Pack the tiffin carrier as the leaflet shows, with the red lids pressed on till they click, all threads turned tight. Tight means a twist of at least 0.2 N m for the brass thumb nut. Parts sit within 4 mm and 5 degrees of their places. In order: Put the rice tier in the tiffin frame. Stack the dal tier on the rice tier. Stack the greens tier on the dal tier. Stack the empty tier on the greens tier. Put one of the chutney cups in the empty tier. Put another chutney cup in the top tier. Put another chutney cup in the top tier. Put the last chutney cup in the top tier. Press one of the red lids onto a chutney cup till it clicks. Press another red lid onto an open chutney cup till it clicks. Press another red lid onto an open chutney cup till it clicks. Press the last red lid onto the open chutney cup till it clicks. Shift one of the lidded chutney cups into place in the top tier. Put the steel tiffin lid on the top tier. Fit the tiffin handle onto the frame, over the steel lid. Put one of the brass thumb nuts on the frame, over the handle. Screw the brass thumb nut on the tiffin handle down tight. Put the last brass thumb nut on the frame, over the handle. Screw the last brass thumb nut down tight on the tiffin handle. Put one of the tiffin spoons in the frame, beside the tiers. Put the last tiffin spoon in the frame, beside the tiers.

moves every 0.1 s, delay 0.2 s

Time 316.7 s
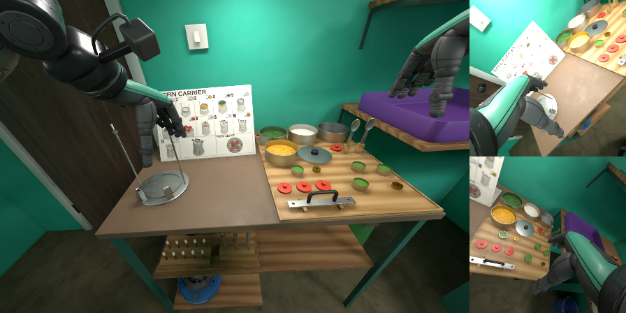C533 R577525329500600500525500597096t515488623i521606624m504606625r487607622l472604602e610524245 L460541326500600500475500403096t515512623i521394624m504394625r487393622l472396602e383534278 E515519

hold
B501500503
B503499511
L500500500 B505499523
B508498535
B511498545
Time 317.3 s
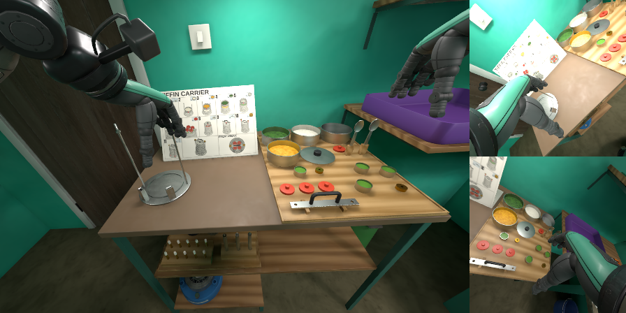C533 R577525329500600501525499597096t515488623i521606624m504606625r487607622l472604602e610524244 L460540326500600500475500403096t515512623i521394624m504394625r487393622l472396602e384534279 E515519

B513497554
B515497561
B516497568
B517497574
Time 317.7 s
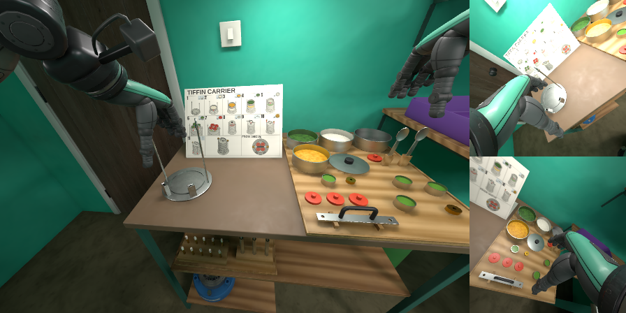C533 R577525329500600500525500597096t515488623i521606624m504606625r487607622l472604602e610524246 L460541326500600500475500403096t515512623i521394624m504394625r487393622l472396602e383534278 E515519

R499499500 B518497577
B519497578
B519497578
B519496577
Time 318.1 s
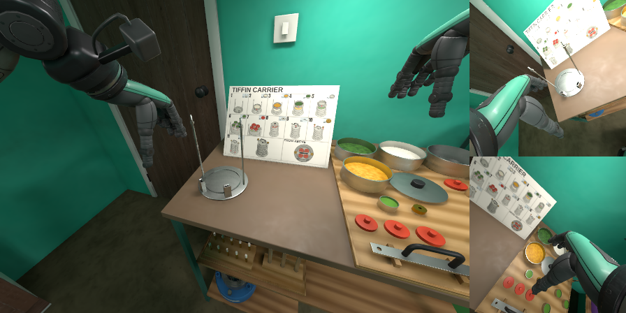C533 R577525329500600500525500597096t515488623i521606624m504606625r487607622l472604602e610524241 L460541326500600500475500403096t515512623i521394624m504394625r487393622l472396602e385534280 E515519

B518496573
B516497568
B514498561
B512498552
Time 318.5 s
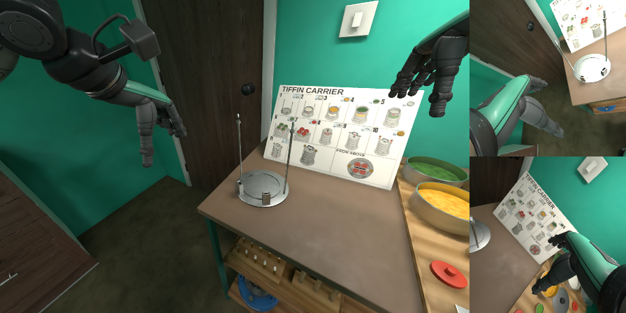C533 R577525329500600500525500597096t515488623i521606624m504606625r487607622l472604602e610524242 L460541326500600500475500403096t515512623i521394624m504394625r487393622l472396602e385534279 E515519

B510498543
B508498533
B505498521
B502499509
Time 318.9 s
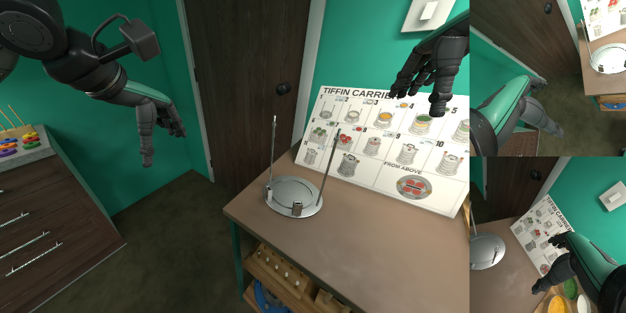C533 R577525329500600500525500597096t515488623i521606624m504606625r487607622l472604602e610524243 L460541326500600500475500403096t515512623i521394624m504394625r487393622l472396602e384534278 E515519

hold
hold
hold
hold
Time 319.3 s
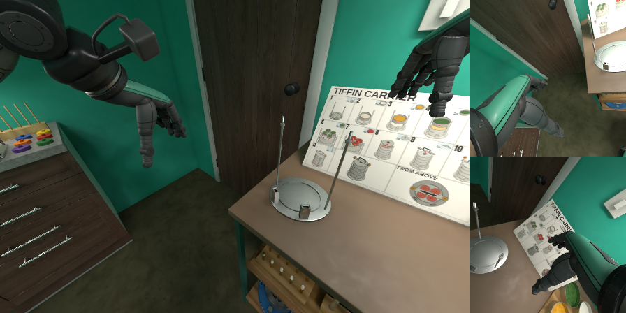C533 R577525329500600500525499597096t515488623i521606624m504606625r487607622l472604602e610524246 L460541326500600500475500403096t515512623i521394624m504394625r487393622l472396602e383534278 E515519

hold
E487503
E460508
E425516
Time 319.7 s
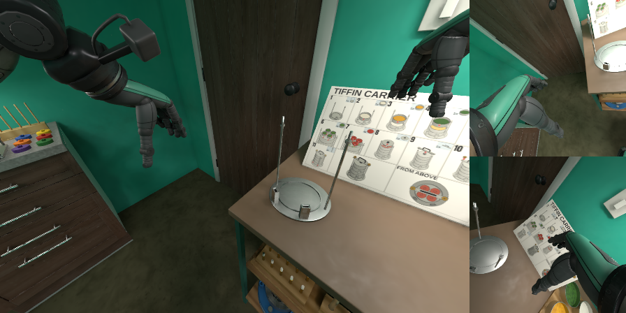C533 R577525330500600500525500597096t515488623i521606624m504606625r487607622l472604602e610524246 L460541326500600500475500403096t515512623i521394624m504394625r487393622l472396602e383534277 E515519

E394522
E374527
E369528
E380526
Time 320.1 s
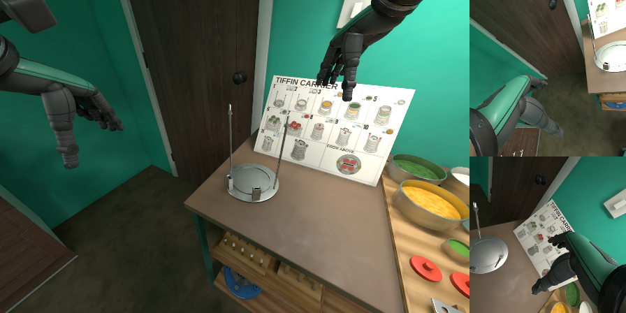C537 R542524349500600500494500600096t515488623i521606624m504606625r487607622l472604602e599522280 L432539310500600500506500400096t515512623i521394624m504394625r487393622l472396602e373532241 E496523

E406520
E443512
hold
hold
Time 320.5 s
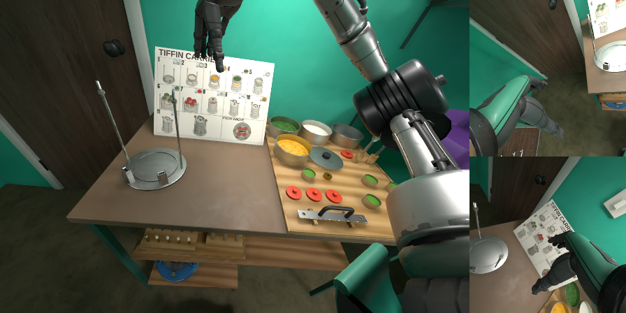C541 R481523357500600500449500586096t515488623i521606624m504606625r487607622l472604602e564521321 L401538272500600500551500414096t515512623i521394624m504394625r487393622l472396602e381531183 E468529

hold
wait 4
Rt500497499i500504498m500502499
Rt499489495i500513494m500508496r500505498l500502499
Rt499482489i500518489m500517489r500510494l499507495
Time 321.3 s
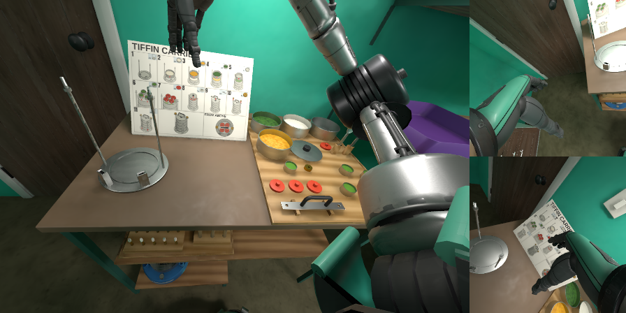C541 R474523356500600500444500583096t515488623i521606624m504606625r487607622l472604602e558521325 L398538266500600500556500417096t515512623i521394624m504394625r487393622l472396602e384531177 E465529

Rt502479485i500521484m500518487r500518488l499514489
Rt502485488i500515487m500512490r500519486l498516486
Rt501492493m500510492l499512489
Rt498497497r500508493
